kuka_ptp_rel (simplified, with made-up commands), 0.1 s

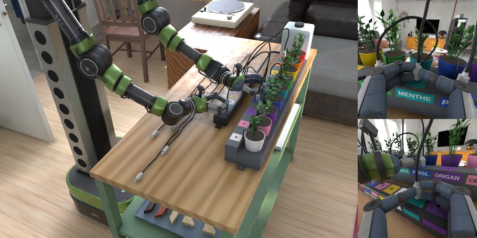R joints -12 18 43 103 -60 -30, 662 41 861, 87 50 -6, 50 -87 3, 4, tips 0 -10 127, 12 12 131, -12 12 131. L joints -4 21 45 127 -34 -45, 774 158 898, 98 17 -2, 17 -98 -4, 4, tips 0 10 126, 12 -11 131, -12 -11 131. Torso joints 678. Base. Camera 1046 -1000 1627, -41 68 -61, 88 47 -6

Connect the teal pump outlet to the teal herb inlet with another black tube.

R: PTP_REL {A1 0.00, A2 0.75, A3 -2.02, A4 0.67, A5 -0.30, A6 -1.36}
R: GRIP(0.0)
L: PTP_REL {A1 0.05, A2 0.71, A3 -1.95, A4 1.27, A5 -0.81, A6 -1.57}
L: GRIP(0.0)
